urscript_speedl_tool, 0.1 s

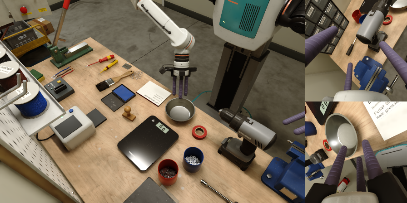R 102 715 638, -3 86 -51, -84 26 49, 46. L 400 527 296, -82 56 -14, 4 30 95, 116. Camera 771, -3 77 64, 100 4 0

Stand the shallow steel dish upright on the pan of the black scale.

speedl(in_tool([-0.003, -0.001, 0.087, 0.00, 0.00, 0.00]), a=5) # right
rq_move(153) # right
speedl(in_tool([0.000, 0.000, 0.000, 0.00, 0.00, 0.00]), a=5) # left
rq_move(0) # left
